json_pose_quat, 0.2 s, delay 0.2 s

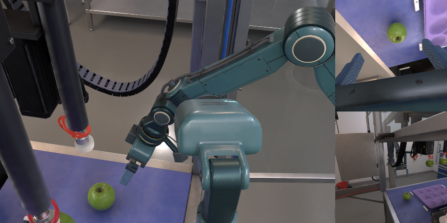R 438 363 212, 30 24 -93, -61 79 1, 110. Camera -90 626 929, 60 -42 -68, -56 -83 1
{"arm": {"position": [0.438, 0.363, 0.212], "rotation": [0.182, -0.314, 0.930, 0.066], "gripper": 0.110}}

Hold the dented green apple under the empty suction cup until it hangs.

{"arm": {"position": [0.476, 0.407, 0.135], "rotation": [0.201, -0.338, 0.917, 0.074]}}
